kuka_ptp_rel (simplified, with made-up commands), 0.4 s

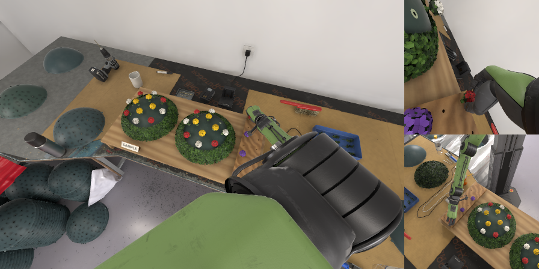R joints 0 38 46 0 23, 430 -592 156, 20 -39 -90, 94 -18 29, 25, tips 15 27 124, 24 66 125, 6 67 125, -10 40 64. Torso joints 925. Head -33 60. Camera 106 -37 939, 42 -27 -87, -54 -84 0

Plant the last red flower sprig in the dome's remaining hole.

PTP_REL {A1 -4.20, A2 2.80, A3 10.82, A4 -9.86, A5 6.24}
GRIP(23.0)
